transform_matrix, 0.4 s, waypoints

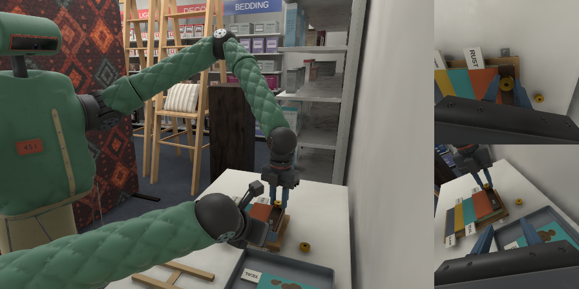R 829 212 129, -3 81 -59, 100 3 0, 57. L 756 447 77, 0 0 -100, 100 -1 0, 29. Camera 1125 -295 530, -62 73 -30, 77 64 -1
right matrix: -0.013 1.000 -0.027 0.829 0.589 0.029 0.808 0.212 0.808 -0.005 -0.589 0.129; gripper: 0.057
left matrix: 0.013 1.000 -0.002 0.756 1.000 -0.013 0.003 0.447 0.003 -0.002 -1.000 0.077; gripper: 0.029

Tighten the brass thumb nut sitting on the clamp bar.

right matrix: -0.014 1.000 -0.028 0.830 0.588 0.030 0.808 0.211 0.809 -0.005 -0.588 0.129
left matrix: 0.764 0.645 0.001 0.755 0.645 -0.764 0.003 0.447 0.003 -0.002 -1.000 0.077; gripper: 0.001
